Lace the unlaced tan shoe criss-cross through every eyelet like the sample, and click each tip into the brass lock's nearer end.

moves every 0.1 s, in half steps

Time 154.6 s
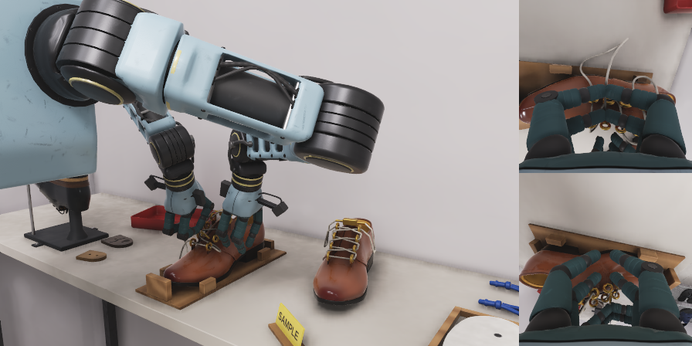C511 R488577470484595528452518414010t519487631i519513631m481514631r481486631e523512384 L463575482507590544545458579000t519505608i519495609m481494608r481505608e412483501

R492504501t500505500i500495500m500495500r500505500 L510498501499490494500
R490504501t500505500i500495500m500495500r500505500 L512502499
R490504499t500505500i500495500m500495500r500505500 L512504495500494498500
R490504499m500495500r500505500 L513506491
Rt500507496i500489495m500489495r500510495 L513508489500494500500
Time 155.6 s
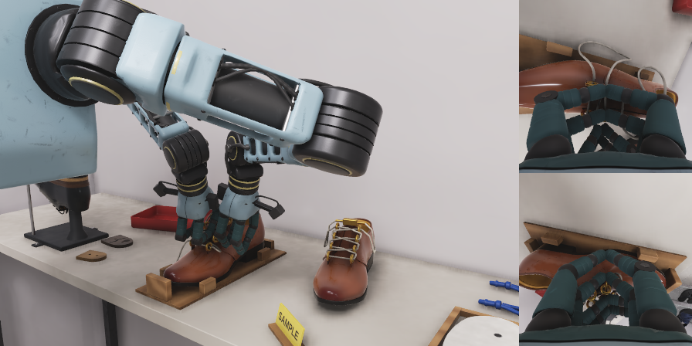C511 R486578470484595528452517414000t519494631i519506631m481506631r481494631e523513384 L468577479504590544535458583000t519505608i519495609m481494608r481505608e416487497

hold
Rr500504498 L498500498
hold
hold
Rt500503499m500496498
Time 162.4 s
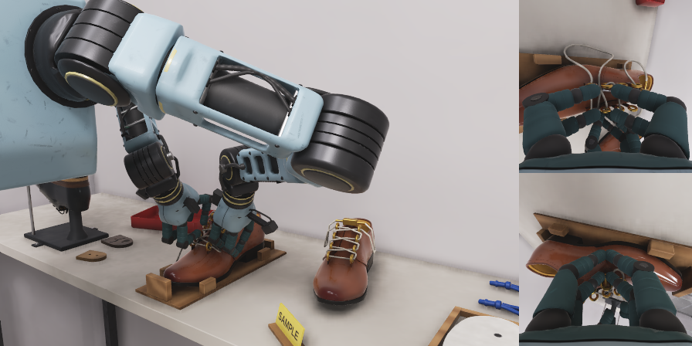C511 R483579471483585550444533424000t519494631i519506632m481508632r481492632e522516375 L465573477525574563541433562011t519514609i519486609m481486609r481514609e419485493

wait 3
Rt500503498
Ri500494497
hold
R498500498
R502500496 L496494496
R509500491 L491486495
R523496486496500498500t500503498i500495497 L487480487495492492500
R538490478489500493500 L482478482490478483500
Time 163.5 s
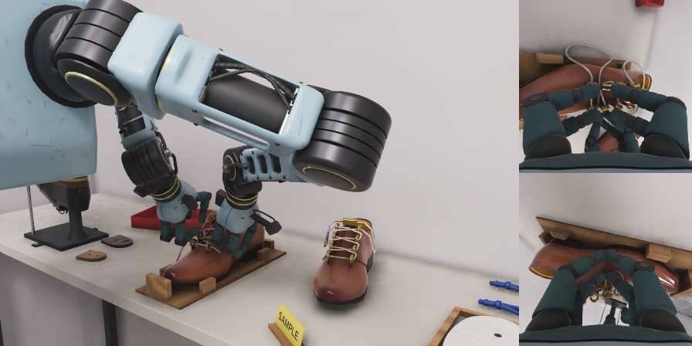C511 R486579469483586549444533424000t519494631i519506631m481508632r481492632e522515374 L464571476525574562538433564011t519514609i519486609m481486609r481514609e419484494

R559480468476498486500 L479484474483460468500
R576470460464496478500 L479494470475442454500
R592452456457494476500t500502499 L476502466470432447500
R602432457459496476500e515448509 L476506464466426441500
R608416457462496478500i500496498 L476506460466424439500
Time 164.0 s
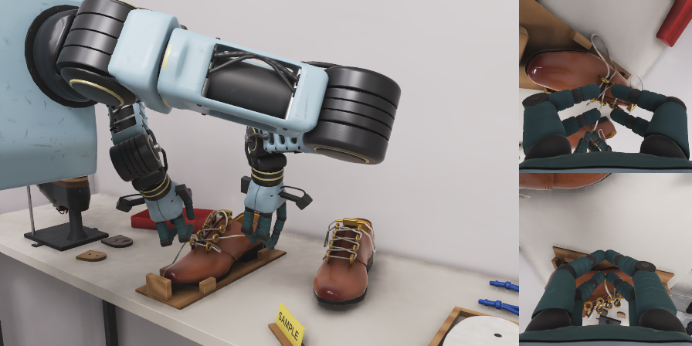C511 R503571461495596527450521416000t519493631i519506631m481508632r481492632e525508373 L460570470525577559487443581011t519514609i519486609m481486609r481514609e417490497

R610406459466496479500 L478506458466424439500
R610402459466496481500 L482504458466424439500
R612402458466496481500 L484504459466424439500
R611400461468496481500 L486502461466424439500
R611402461468496481500 L488500461466422439500
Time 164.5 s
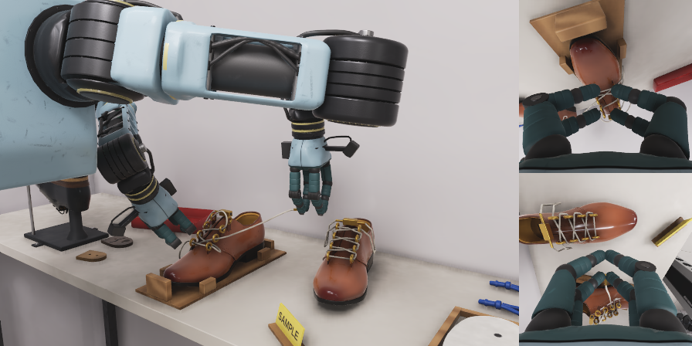C511 R526553453508600506455508411000t519493631i519506631m481508632r481492632e526499373 L457571461528579554429480567011t519514609i519486609m481486609r481514609e414501498

R605408461470498483500 L498498462464422441500
R595418464476498484500 L512496463462420444500e491556487
R568444479483484490500 L526494463462420446500e496554480
R538472498489464495500t500502499 L535494464461418448500e497554474
R501502526494434501500 L539492466461418450500e497554472
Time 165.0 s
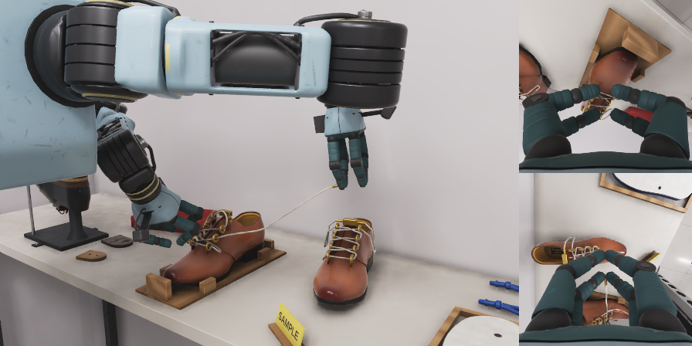C511 R542541448515599494466500406000t519493630i519506631m481508632r481492632e527494375 L461570454529582549404524517011t519514609i519486609m481486609r481514609e412513495

R467526554496406502500 L541490472461418450500e495550472
R443542572498386504500 L542488476461418450500e493548473
R430548579499376506500 L542488480461418448500e493546473
R422552582499372508500 L542488482461418448500
R420552581499370508500 L540488482461418450500
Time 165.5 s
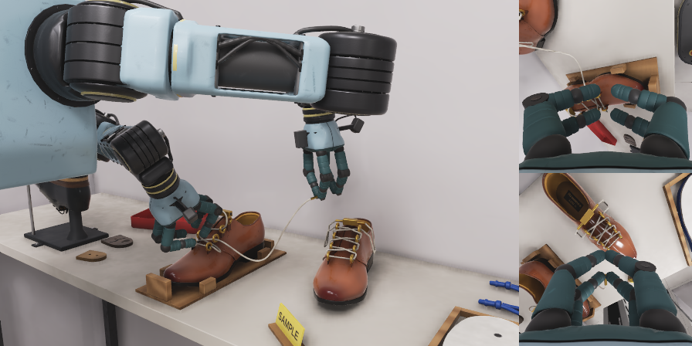C511 R531550463512599503543498410000t519493630i519506631m481508632r481492632e527496384 L471568449531584544427551455011t519514609i519486609m481486609r481514609e411523489

R417550573499370508500t500502499 L535488486465428455500
R418544563497370508500i500497498 L527490489470440461500
R418534542495370507500 L517492492479460472500
R422524522492370505500
R424516504492370503500e494502523
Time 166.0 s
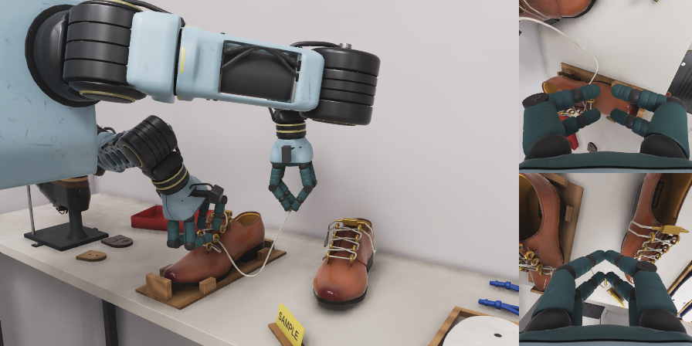C511 R515557473503600505598499478000t519493630i519506630m481508632r481492632e525500394 L475567447535585540458553426011t519514609i519486609m481486609r481514609e410530485

R425512494492370501500e496496519
R423510490490374499500
R419510490490380497500
R406510502487400489500
R389512513484422482500
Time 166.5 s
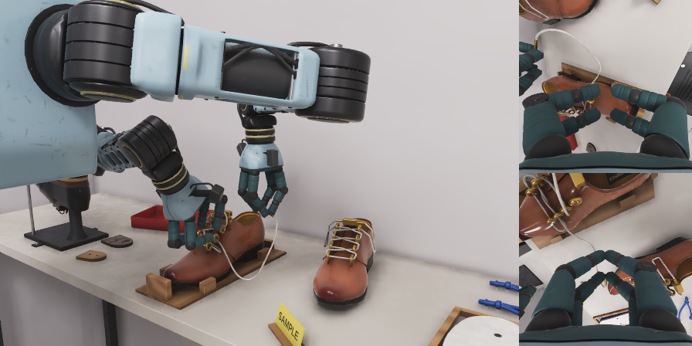C511 R499560472504600500583497556000t519493630i519506630m481508632r481492632e523499399 L476567447535584540458553426011t519514609i519486609m481486609r481514609e410530485

R376512525483442474500
R368512531485454469500
R377512537489466473500 L501494514
R391512539492476479500 L507486533
R412512541 L514476561e488480537
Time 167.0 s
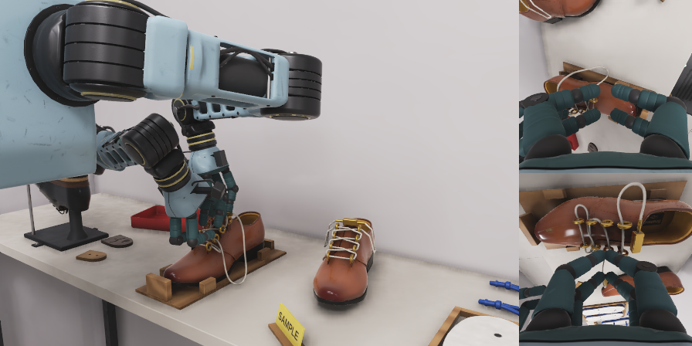C511 R476563479522597493563491577000t519493630i519506630m481508632r481492632e512500421 L476565450535584540458553426011t519514609i519486609m481486609r481514609e409529486

R426514542 L518468583e481472550
R440512538 L520462596
R451510533 L518462601
R466506522 L511476591
L501498574
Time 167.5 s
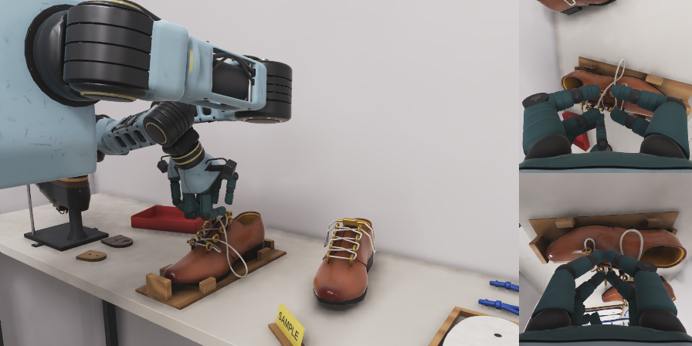C511 R466565486524597493562491578000t519493630i519506630m481508632r481492632e501501431 L480560469535585540458552426011t519514609i519486609m481486609r481514609e404524495

L494514555
R498500500 L490522539502498500500
L490518523
hold
L496504504
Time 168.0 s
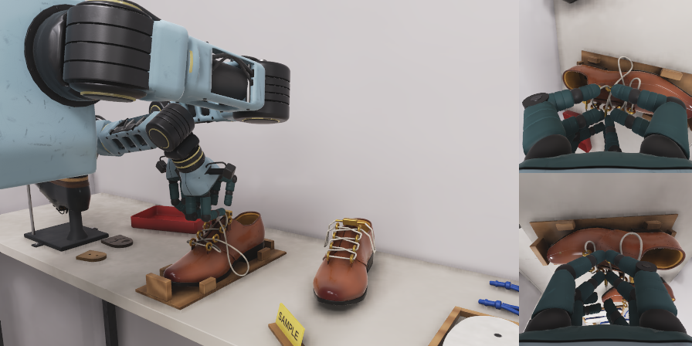C511 R465565486524597493562490578000t519493630i519506630m481508632r481492632e500502431 L479563475535584541459553426011t519514609i519486609m481486609r481514609e399525499

hold
hold
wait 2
L500508500505500506500
L500516504509498513500
L501522506514498519500
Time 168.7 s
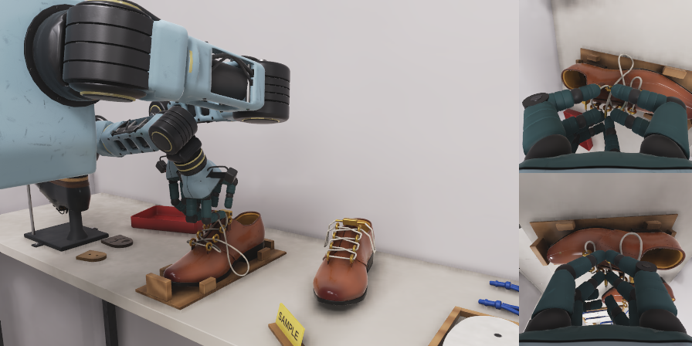C511 R465565486524597493562490578000t519493630i519506630m481508632r481492632e500502431 L479565476531584543457553427011t519514609i519486609m481486609r481514609e400524498

L501522506514498519500
L501518506511498513500
L500514504
hold
hold
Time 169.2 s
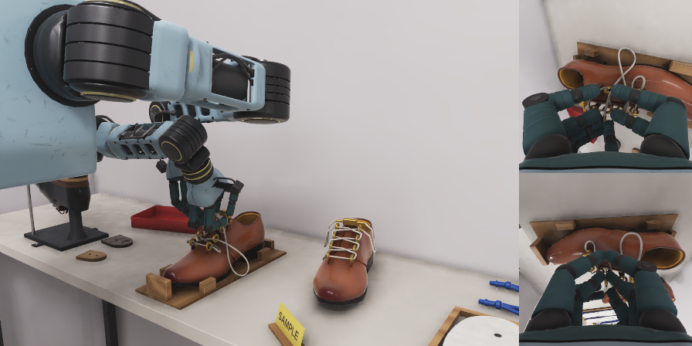C511 R465565486524597493562490578000t519493630i519506630m481508632r481492632e500502431 L479568478525584549454554430011t519514609i519486609m481486609r481514609e404524496

hold
hold
Lt500495500i500505500m500505500r500495500
hold
Lt500495500i500505500m500505500r500495500
Lt500495500i500505500m500505500r500495500
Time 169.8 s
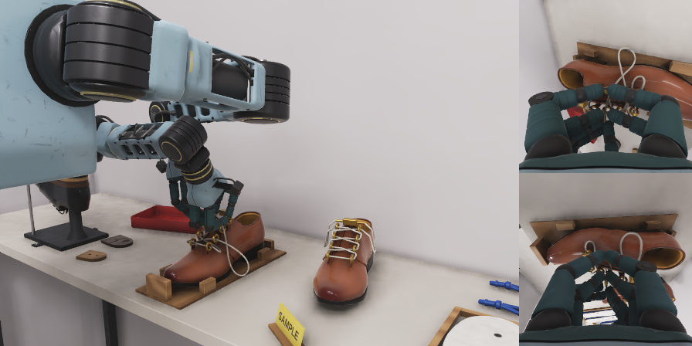C511 R465565486523597493562490578000t519493630i519506630m481508632r481492632e500502431 L479568478525584549454554430002t519509609i519491609m481491609r481510609e404524496

Lt500495500i500505500m500505500r500495500
Lm500505500r500495500
Lt500498498i500503498m500503498r500497498
Lt500495496i500508494m500507495r500493495
Lt500492494i500512491m500511491r500489491
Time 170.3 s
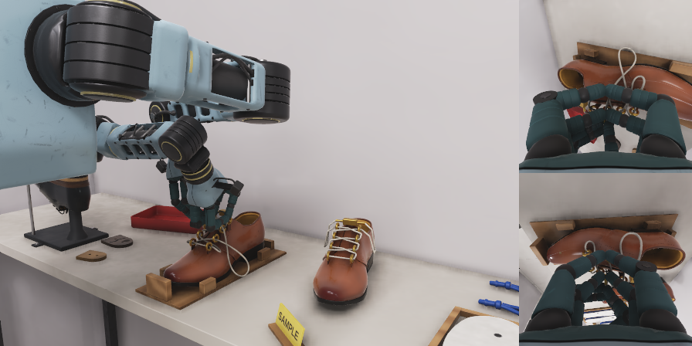C511 R465565486523597493562490578000t519493630i519506630m481508632r481492632e500502431 L479568478525584549454554430000t519505609i519494609m481494609r481506609e404524496

Lt500492494i500512490m500512491r500488491
Lm500511491r500489491
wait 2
Rt500500499i500498499m500494497r500507497
Rt500495500i500504500m500499498r500502498
Rt500490501i500510501m500504499r500496499
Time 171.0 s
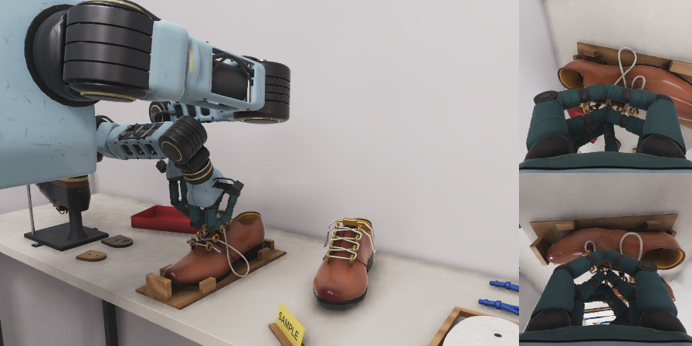C511 R465565486523597493562490578001t519491630i519508630m481509631r481492632e500502431 L479568478525584549454554430000t519505608i519494609m481495608r481505608e404524496

Rt500489501i500512501m500506499r500494499
Rt500493501i500508501m500506500r500494500
Rt500498500m500504500r500496500
R494498503t500501500i500500499
R487498509t500502500i500499500
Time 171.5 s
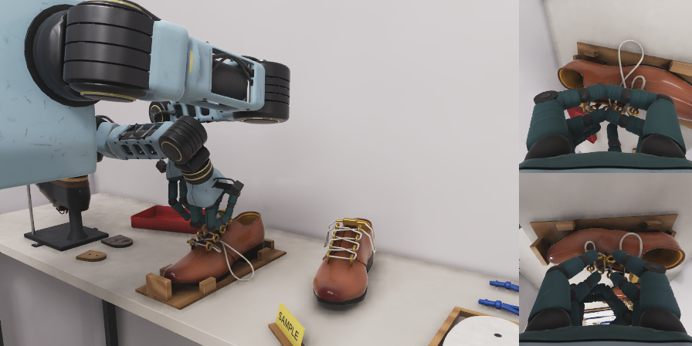C511 R465565486523597493562490578017t519483631i519517631m481514631r481486631e500502431 L479568478525584549454554430000t519505608i519494609m481495608r481505608e404524496

R476506523500506498500 Lt500496497i500507495m500506495r500494495
R464520540497514494500i500499500 Lt500500499i500502498m500501498r500499498
R460532546495518492500t500501500i500499500 L498502498496508496500i500501499m500500499r500500499e491494511
R468540537495518492500t500501500i500499500 L500510496487522489500t500500499m500500499
R478536524 L499516494480534482500i500501498
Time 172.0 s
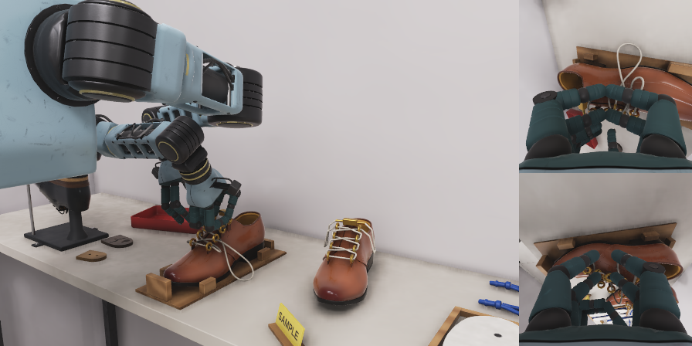C511 R459570493526596488568490572014t519485631i519515631m481514631r481486631e489504438 L479569477530585544451553431000t519506609i519494609m481493609r481507609e402524497

Rt500501500i500498500 L499520492476540478500t500500499r500499499
Rt500501500i500499500 L499514492480536480500
R498502498502502500500 L499508494487524487500
R500500498
Lt500499500
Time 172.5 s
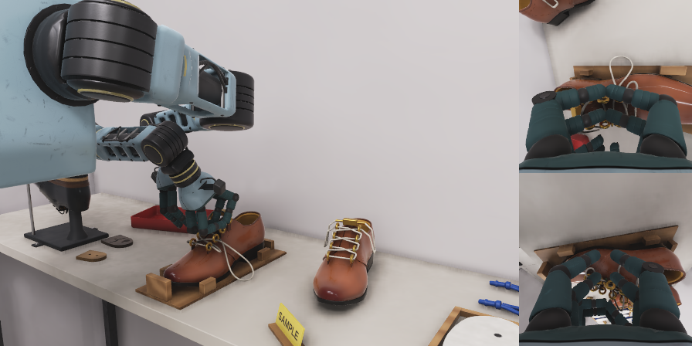C511 R458572495527596488570490571012t519486631i519514631m481514631r481486631e486505439 L480571476545585528444551435000t519507608i519493608m481493608r481507609e392525503

hold
hold
hold
hold
Lm500502499
L498502498502498500500i500501499m500501499
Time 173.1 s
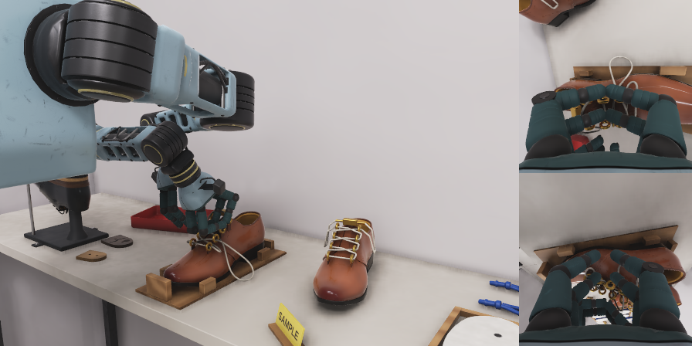C511 R458572495526596488570490571012t519486631i519514631m481514631r481486631e486505439 L480571476546585527444551435000t519507608i519493608m481493608r481507609e391525503

L494508499506492501500t500503500i500498500m500498500r500502500
L490514499512486501500t500506501i500494501m500494501r500505501
L486520501518478502500t500507501i500493501m500494501r500506501
L486524503520476502500
L488524503520478502500t500502500i500498500m500498500
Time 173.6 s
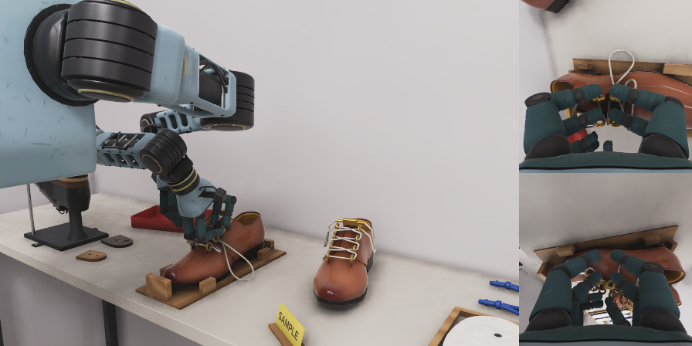C511 R458572495526596488570489571012t519486631i519514631m481514631r481486631e486505439 L478574477542582538450556434010t519513609i519487609m481488609r481512609e394527501

L492520503514484501500
L496516504t500499500
L501512506504494500500
L502510504t500499500i500501500r500499500
L502506504
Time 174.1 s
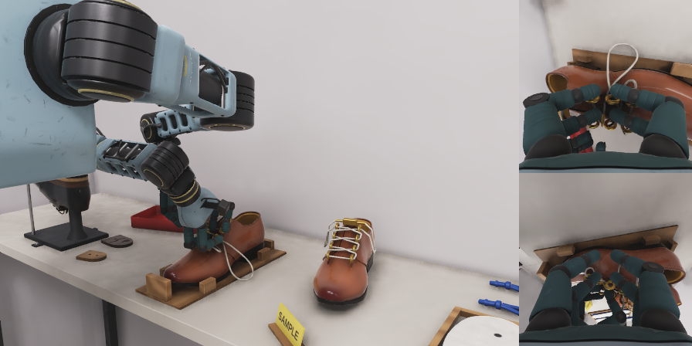C511 R458572495526596488570489571012t519486631i519514631m481514631r481486631e486505439 L477578478538580547455560434010t519513609i519487609m481488609r481513609e395529498

Lr500499500
L500502500
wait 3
L500500498r500501501
hold
Lr500502501
hold
hold
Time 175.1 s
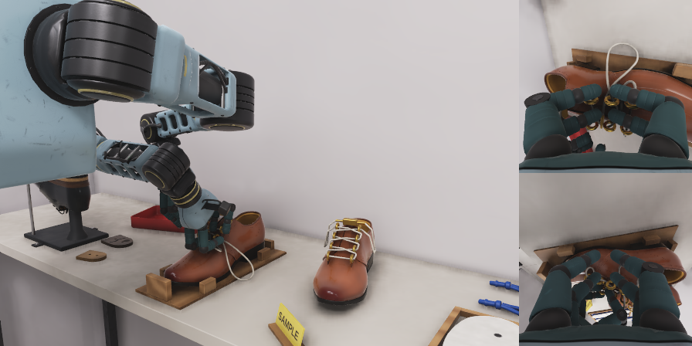C511 R458572495526596488570490571012t519486631i519514631m481514631r481486631e486505439 L477578479538580547455560434009t519513609i519488609m481488609r481511609e395529498

Lt500495500i500505500m500505500r500496501
hold
Lt500495500i500505500m500505500r500495500
L500500500t500495500i500505500m500505500r500495500
L502502500t500495500i500505500m500505500r500495500
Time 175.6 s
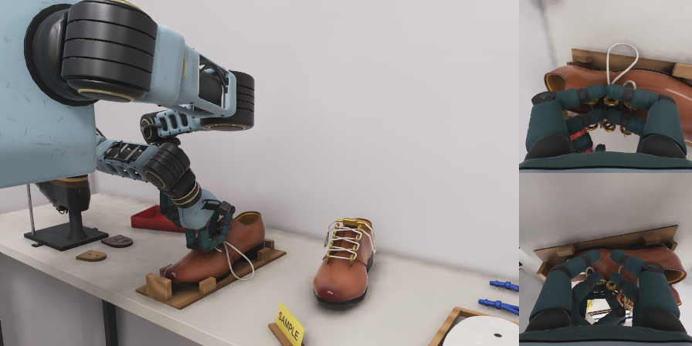C511 R458572495526596488570490571012t519486631i519514631m481514631r481486631e486505439 L477578479538580547455560434000t519506610i519493610m481493609r481506609e395529498

Lt500495500i500505500m500505500r500495500
Lt500494499i500506499m500506499r500495500
Li500507498m500506499r500494499
L500502500t500497497i500504496m500504497r500497497
Lt500494495i500509493m500508494r500493494
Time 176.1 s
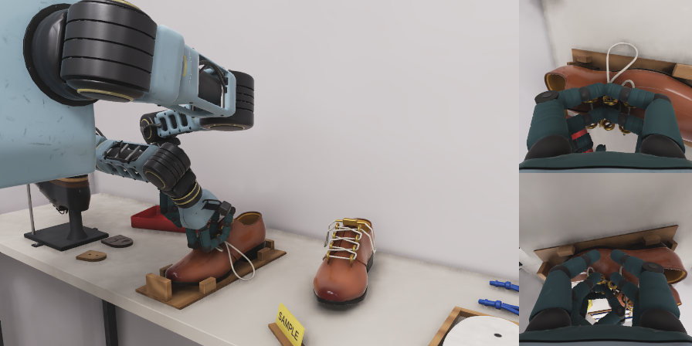C511 R458572495526596488570489571012t519486631i519514631m481514631r481486631e486505439 L478578479538580547455560434000t519505611i519493612m481494611r481505611e396529498

Lt500491492i500513489m500512490r500489490
Lt500490491i500515487m500514488r500486488
Lr500487489
hold
hold
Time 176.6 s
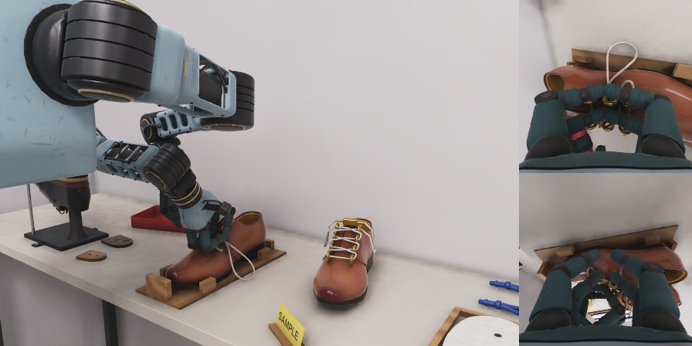C511 R458572495526596488570489571012t519486631i519514631m481514631r481486631e486505439 L478579479538580547455560434000t519504610i519494611m481494610r481505610e395529498

hold
hold
hold
hold
hold
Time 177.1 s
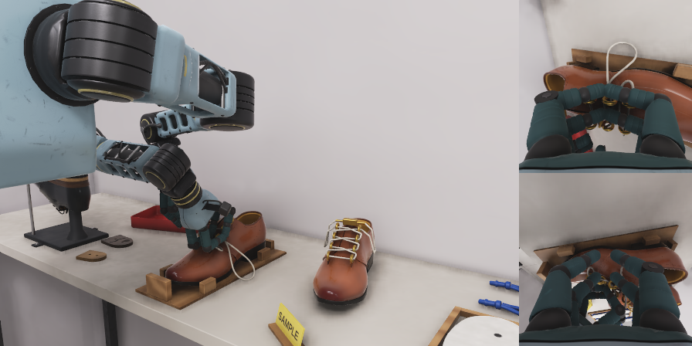C511 R458572495526596488570489571012t519486631i519514631m481514631r481486631e486505439 L478579479538580547455560434000t519504610i519494611m481494610r481505610e395529498

hold
hold
hold
hold
hold
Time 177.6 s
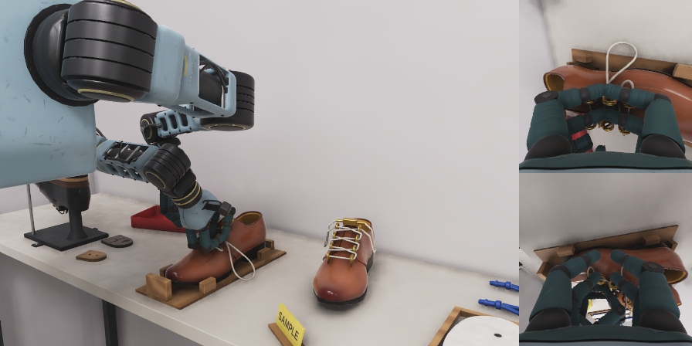C511 R458572495526596488570490571012t519486631i519514631m481514631r481486631e486505439 L478579479538580547455560434000t519504610i519494611m481494610r481505610e395529498

hold
hold
hold
hold
hold
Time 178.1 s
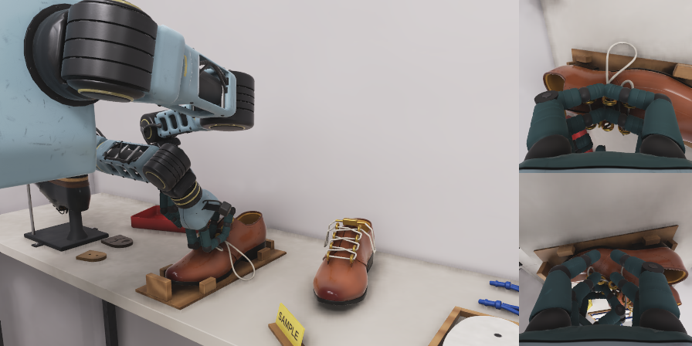C511 R458572495526596488570490571012t519486631i519514631m481514631r481486631e486505439 L478579479538580547455560434000t519504610i519494611m481494610r481505610e395529498

hold
hold
hold
hold
hold
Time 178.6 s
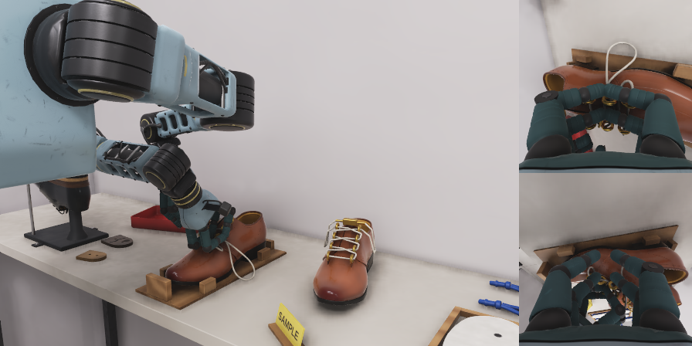C511 R458572495526596488570490571012t519486631i519514631m481514631r481486631e486505439 L478579479538580547455560434000t519504610i519494611m481494610r481505610e395529498

hold
hold
hold
hold
hold
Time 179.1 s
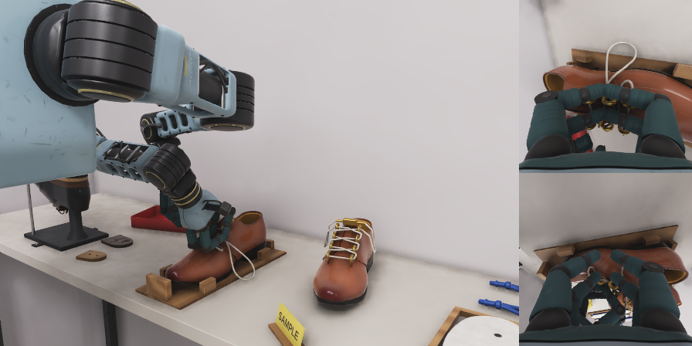C511 R458572495526596488570490571012t519486631i519514631m481514631r481486631e486505439 L478579479538580547455560434000t519504610i519494611m481494610r481505610e395529498

hold
hold
hold
hold
hold
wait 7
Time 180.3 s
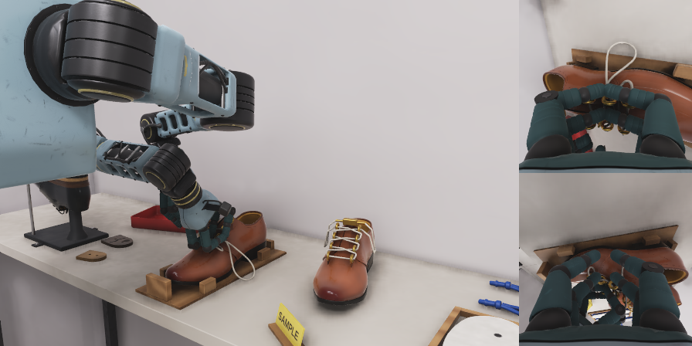C511 R458572495526596488570490571012t519486631i519514631m481514631r481486631e486505439 L478579479538580547455560434000t519504610i519494611m481494610r481505610e395529498

hold
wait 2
L500496498
L500494496
L501490494500502500500
L503486494498504500500
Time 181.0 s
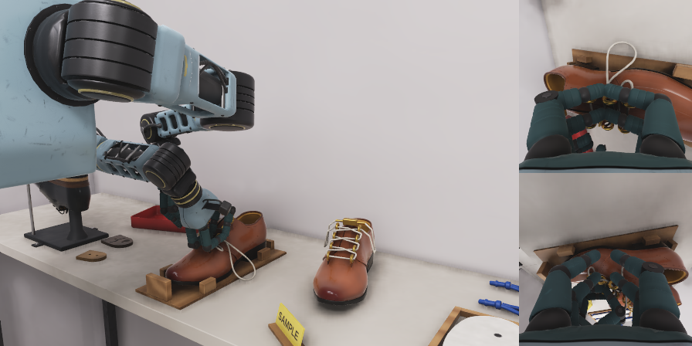C511 R458572495526596488570490571012t519486631i519514631m481514631r481486631e486505439 L478578479538580547455560434000t519504610i519494611m481494610r481505610e396529498

L505482491494510499500
L507476489488516499500
L509474491484520498500
L510472495482522498500
L508476497482520498500
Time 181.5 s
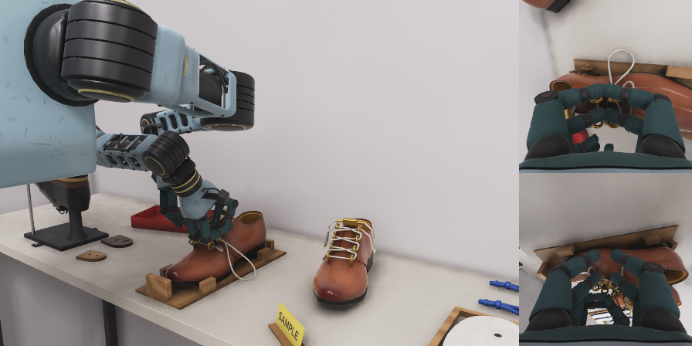C511 R458572495526596488570490571012t519486631i519514631m481514631r481486631e486505439 L479574477543583536448555435000t519504610i519494611m481495610r481505610e393527501

L506480499486516497500
L504486498492512499500t500499498i500504496m500504497r500497497
Lt500501498i500502497m500502498r500499498
L500496498498502500500t500501499i500501498m500501499r500500499
Lt500500498i500502497m500502497r500498497
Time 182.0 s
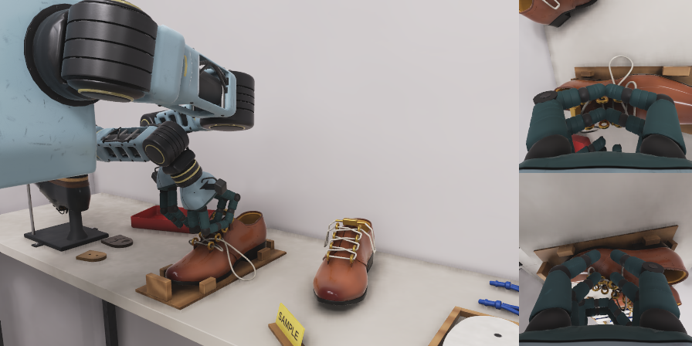C511 R458572495526596488570490571012t519486631i519514631m481514631r481486631e486505439 L480571477546585527444551435000t519506609i519493610m481494610r481506610e391526503

Li500503497
hold
Lr500498498
L496504500504496500500t500501500i500500499m500500499r500501499
L490510503506490501500t500505500i500495500m500495500r500505500
L484516506510484501500t500508500i500492500m500492500r500508500
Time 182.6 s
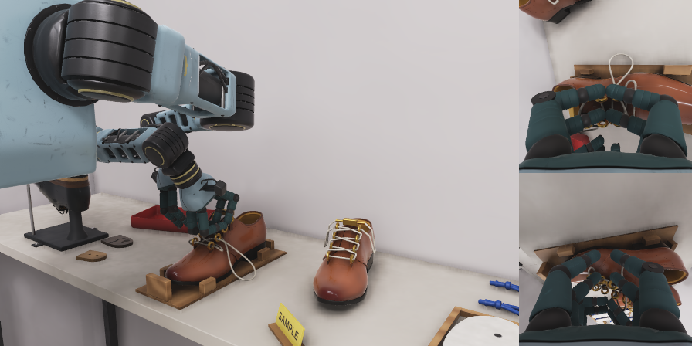C511 R458572495526596488570490571012t519486631i519514631m481514631r481486631e486505439 L480572477545584530445552434001t519509609i519492609m481492609r481508609e391526503

L481520508512478501500
L481522510514478501500t500503500i500496500m500496500
L485522510512480501500r500501500
L493520509508486501500
L499516506t500499500i500501500m500501500
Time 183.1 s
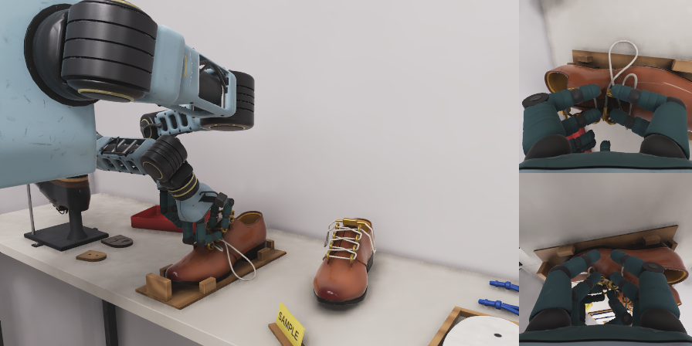C511 R458572495526596488570489571012t519486631i519514631m481514631r481486631e486505439 L477577480540582542454557432011t519514609i519486609m481486609r481514609e392529500

L503514506
L502510504r500499500
hold
Lt500498499i500502499m500503498r500497499
Lt500496498i500506497m500506496r500494497
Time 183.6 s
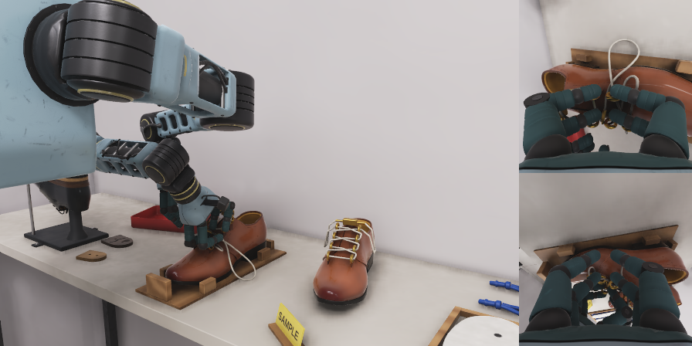C511 R458572495526596488570489571012t519486631i519514631m481514631r481486631e486505439 L477578481539582542454557432008t519512608i519488608m481488608r481512608e392529500

L500502500t500494496i500509494m500510494r500491494
Li500507496m500507496r500493496
Lt500499500i500501500m500502500r500499500
Lt500504503i500494504m500494504r500506504
Lm500493504r500507504
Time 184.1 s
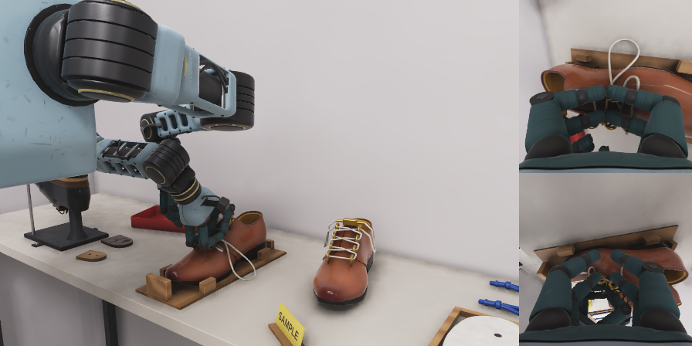C511 R458572495526596488570489571012t519486631i519514631m481514631r481486631e486505439 L477578481539582542454557432001t519510607i519492606m481491607r481509607e392529500

Lm500493504
Li500496503m500497501r500502501
Li500496502r500501501
Lt500496501i500503502m500505500r500496501
L500500502i500504501e504492504
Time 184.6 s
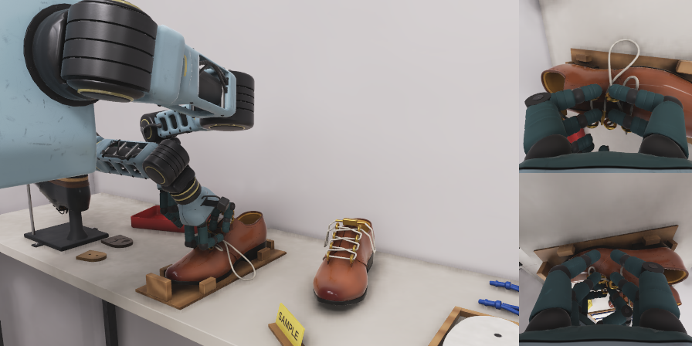C511 R458572495526596488570489571012t519486631i519514631m481514631r481486631e486505439 L477578481539582542454557432005t519510609i519489609m481489609r481510609e392529500

L500498502t500495500i500505500m500505500r500496501
Lt500495500i500505500m500505500r500495501
Lt500495500i500505500m500505500r500495501
Lt500495500i500505500m500501500r500501500
Lt500494499i500506499m500499500
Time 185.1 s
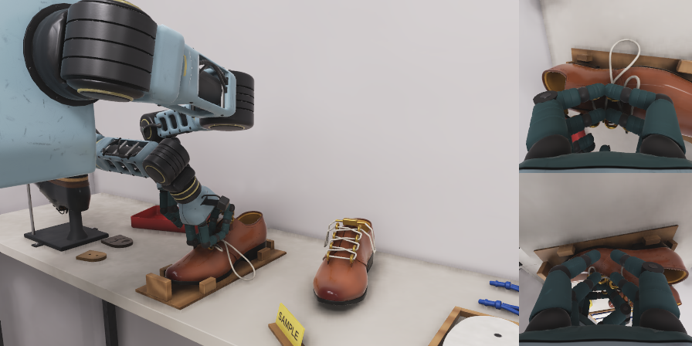C511 R458572495526596488570489571012t519486631i519514631m481514631r481486631e486505439 L477578481539582542454557432000t519505611i519493611m481493610r481507610e393528500

Li500507498r500502499
Lt500497496i500506495m500504497r500495497
Lt500496496i500507494m500506497r500493498
hold
Lr500495498
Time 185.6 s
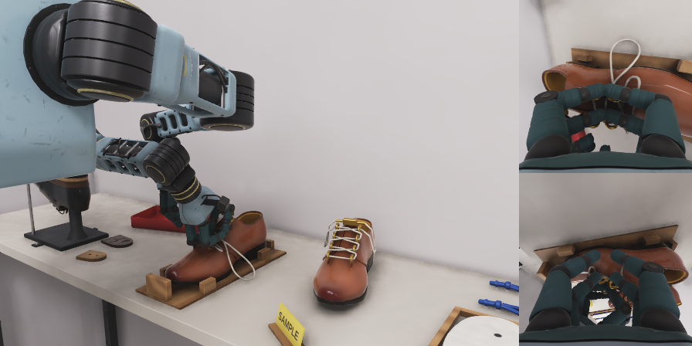C511 R458572495526596488570489571012t519486631i519514631m481514631r481486631e486505439 L477578481539582542454557432000t519504610i519493611m481494609r481505609e393528500

Lt500495496i500507494m500506497r500495497
L500500500i500508494m500507496r500494496
L498498498
R500494496502496504500 L496494496t500494495i500509493m500508495r500493495
R501484492505492508500 L493490495m500508494
